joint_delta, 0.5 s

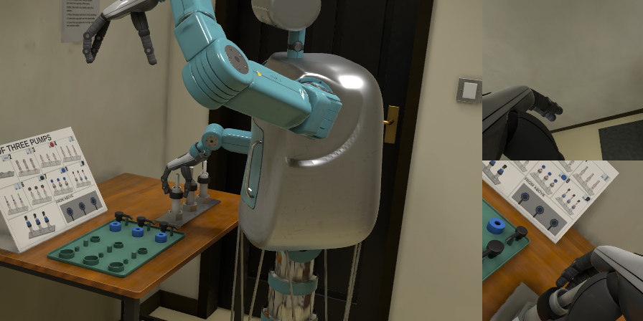R joints -31 27 32 119 27 -58 22, 293 -496 102, 3 3 -100, 87 -49 2, 49, tips 15 15 125, 22 79 126, 4 78 125. L joints 114 44 -55 106 83 -114 56, 433 224 605, 0 0 -100, -100 0 0, 96, tips 15 12 123, 21 -106 124, 4 -106 125. Torso joints 370. Base. Camera 357 1535 761, -13 -96 -26, -99 11 7

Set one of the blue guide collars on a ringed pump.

R535462433584399417556489t500506499i499496499m500498500 B500500500
